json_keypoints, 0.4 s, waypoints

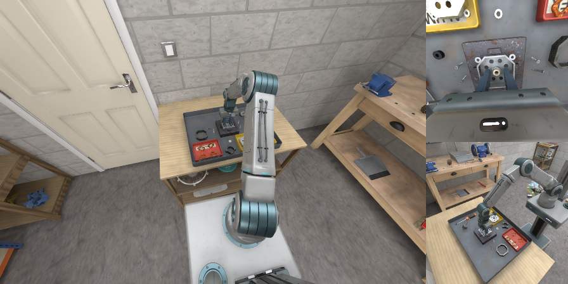R 657 -106 64, -1 1 -100, -4 100 1, 30. Base. Camera -3 134 756, 60 -13 -79, -21 -98 0
{"arm": {"points": [657.6, -107.0, 183.9, 657.7, -130.8, 63.7, 655.6, -81.1, 64.1]}, "base": [0.0, 0.0, 0.000]}

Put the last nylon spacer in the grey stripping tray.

{"arm": {"points": [657.4, -107.4, 184.1, 657.0, -119.9, 64.0, 655.9, -92.8, 64.2]}}
